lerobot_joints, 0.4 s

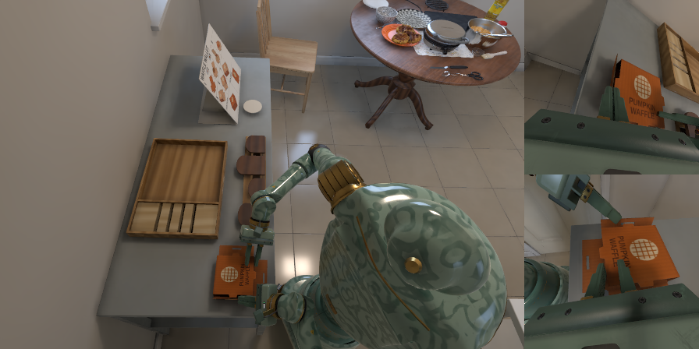R joints -28 44 6 132 -124 58 -76, 322 -225 50, 45 65 -62, 89 -38 24, 22. L joints 49 10 -89 110 22 -83 -70, 393 -121 52, 63 -48 -61, -38 -87 30, 1. Torso joints 352. Base. Camera 437 46 1049, -24 -50 -84, -92 38 4
{"right_j1.pos": -28.1, "right_j2.pos": 44.2, "right_j3.pos": 6.3, "right_j4.pos": 132.5, "right_j5.pos": -123.7, "right_j6.pos": 57.6, "right_j7.pos": -76.1, "right_grip.pos": 20, "left_j1.pos": 49.2, "left_j2.pos": 10.3, "left_j3.pos": -89.2, "left_j4.pos": 109.7, "left_j5.pos": 21.8, "left_j6.pos": -83.4, "left_j7.pos": -70.2, "left_grip.pos": 1, "t1.pos": 351.9, "forward.pos": 0.0, "left.pos": 0.0, "turn_left.pos": 0.0}

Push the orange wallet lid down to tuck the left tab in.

{"right_j1.pos": -28.0, "right_j2.pos": 44.2, "right_j3.pos": 6.3, "right_j4.pos": 132.5, "right_j5.pos": -123.7, "right_j6.pos": 57.6, "right_j7.pos": -76.0, "right_grip.pos": 20, "left_j1.pos": 48.8, "left_j2.pos": 3.0, "left_j3.pos": -89.7, "left_j4.pos": 106.2, "left_j5.pos": 26.9, "left_j6.pos": -99.0, "left_j7.pos": -73.1, "left_grip.pos": 0, "t1.pos": 351.9, "forward.pos": 0.0, "left.pos": 0.0, "turn_left.pos": 0.0}
